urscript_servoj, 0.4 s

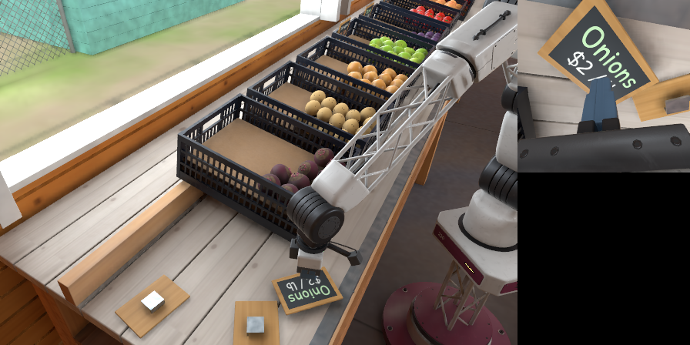R joints -16 15 20 93 0 52 -139, 827 228 81, 0 0 -100, 43 90 0, 0. Camera 1093 799 824, -20 -79 -58, -97 24 0
servoj([-0.2755, 0.2569, 0.3537, 1.6313, -0.0005, 0.8992, -2.4197])
rq_move(255)

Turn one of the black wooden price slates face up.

servoj([-0.2985, 0.2774, 0.3476, 1.6149, -0.0911, 0.9560, -2.3909])
rq_move(171)
